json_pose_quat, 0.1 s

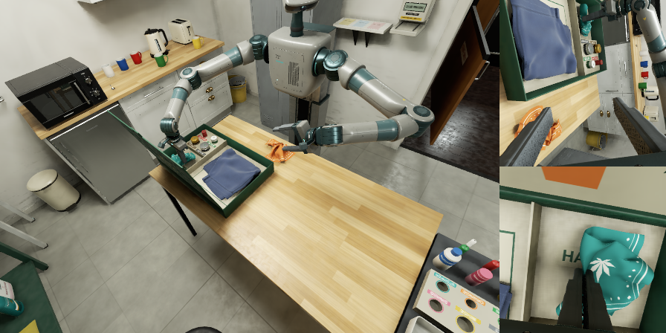R 749 -282 44, 0 -5 -100, 0 -100 5, 3. L 492 224 275, 0 -87 -50, 0 -50 87, 90. Base. Camera 1125 701 978, -45 -51 -74, -66 74 -11
{"right": {"position": [0.749, -0.282, 0.044], "rotation": [0.024, 1.000, 0.002, 0.001], "gripper": 0.003}, "left": {"position": [0.492, 0.224, 0.275], "rotation": [0.501, 0.865, 0.002, 0.000], "gripper": 0.090}, "base": [0.000, 0.000, 0.000]}

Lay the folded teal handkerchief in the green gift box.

{"right": {"position": [0.749, -0.283, 0.052], "rotation": [0.020, 1.000, 0.002, 0.000], "gripper": 0.000}}
